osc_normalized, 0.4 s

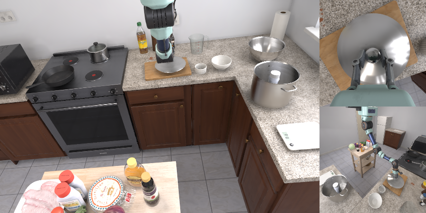R -70 595 99, 7 42 -90, 98 -18 0, 40. Base. Camera 167 -878 950, -18 72 -67, 98 15 -11

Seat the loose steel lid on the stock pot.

[0.106, -0.025, 0.537, -0.001, 0.002, -0.040, 0.37, 0.000, 0.000, 0.000]
